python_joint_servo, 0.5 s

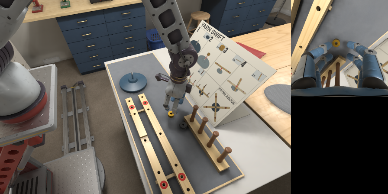R joints 12 48 105 0 27 -53, 688 -118 75, 0 0 -100, 76 64 0, 38, tips 18 -27 147, 18 27 147, -18 27 146, -18 -27 146. Torso joints 591. Base. Camera 448 -479 608, 20 63 -75, 94 -35 -4
arm.servo_j([0.218, 0.844, 1.829, 0.003, 0.472, -0.921])
arm.gripper.move(0.038)
arm.move_thumb(0.018, -0.027, 0.147)
arm.move_index(0.018, 0.027, 0.147)
arm.move_middle(-0.018, 0.027, 0.146)
arm.move_ring(-0.018, -0.027, 0.146)
torso.move(0.591)
base.move(0.000, 0.000, 0.000)

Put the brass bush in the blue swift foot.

arm.servo_j([0.249, 0.916, 1.798, 0.003, 0.431, -0.953])
